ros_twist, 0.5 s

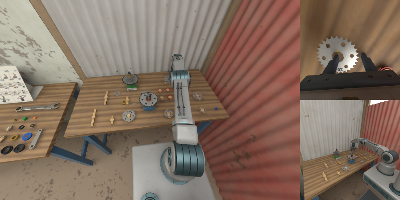R 759 -167 17, -1 0 -100, -87 -50 0, 61. Base. Head -7 52. Camera -2 141 729, 61 -7 -79, -12 -99 0

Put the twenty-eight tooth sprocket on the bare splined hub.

twist: {linear: {x: -0.001, y: 0.001, z: -0.009}, angular: {x: 0.00, y: 0.00, z: 0.00}}
gripper: {position: 0.061}
cmd_vel: {linear: {x: 0.000, y: 0.000}, angular: {z: 0.000}}
head: {pan: 0.00, tilt: 0.00}
